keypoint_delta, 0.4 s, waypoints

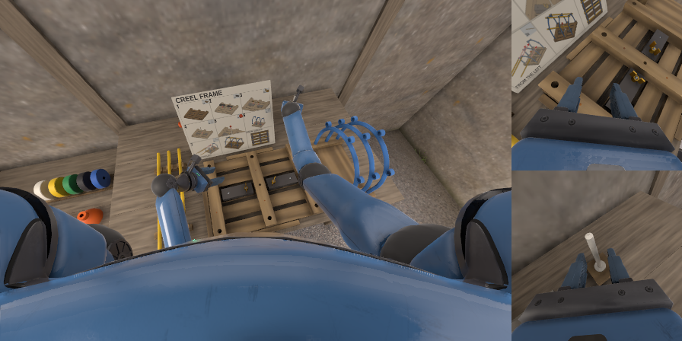R 193 672 724, 22 57 79, 96 0 -27, 40. L -164 669 320, 52 69 49, 69 0 -73, 52. Base. Head 0 63. Camera 774, 0 89 45, 100 0 0

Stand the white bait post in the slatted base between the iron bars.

R505526516537499490460499512 L500500501 B500500500 E499500
